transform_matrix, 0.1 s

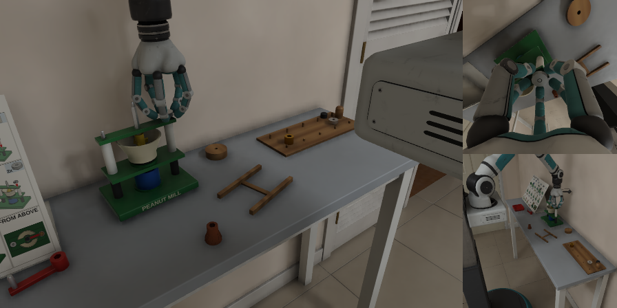R 622 224 1031, 1 0 -100, -99 -14 -1, 36, tips 0 -26 147, 24 -8 147, 15 20 147, -15 21 147, -25 -8 146. Base. Camera -6 458 1288, 74 -46 -49, -55 -83 -4
matrix: 0.140 -0.990 0.007 0.622 -0.990 -0.140 -0.002 0.224 0.003 -0.007 -1.000 1.031; gripper: 0.036; thumb: 0.000 -0.026 0.147; index: 0.024 -0.008 0.147; middle: 0.015 0.020 0.147; ring: -0.015 0.021 0.147; little: -0.025 -0.008 0.146
base: 0.000 0.000 0.000

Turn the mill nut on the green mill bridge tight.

matrix: 0.122 -0.992 0.006 0.623 -0.992 -0.122 -0.003 0.224 0.004 -0.006 -1.000 1.032; gripper: 0.028; thumb: 0.000 -0.021 0.147; index: 0.019 -0.006 0.147; middle: 0.012 0.016 0.147; ring: -0.012 0.017 0.147; little: -0.021 -0.006 0.146
